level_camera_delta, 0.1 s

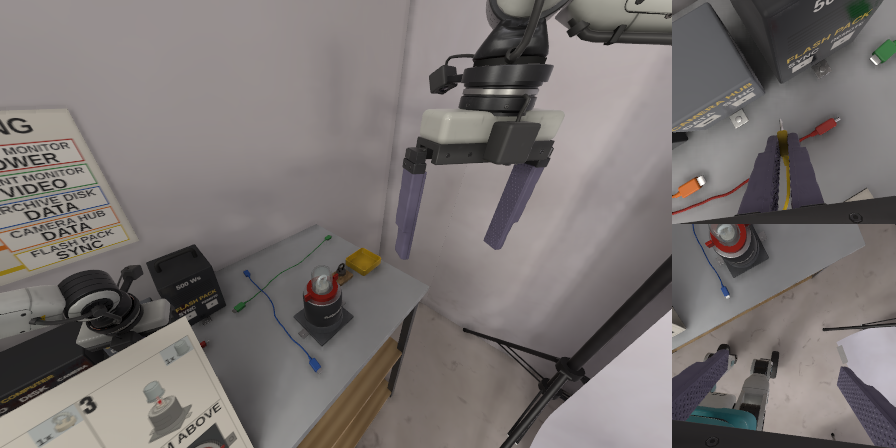R 159 182 255, 0 100 0, 99 0 16, 128. L -413 524 310, -10 96 25, 93 0 38, 11. Base. Camera 1392, 0 51 86, 100 0 0

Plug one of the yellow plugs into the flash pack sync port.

R500500500500500500500 L530499543501467500489 B500500500
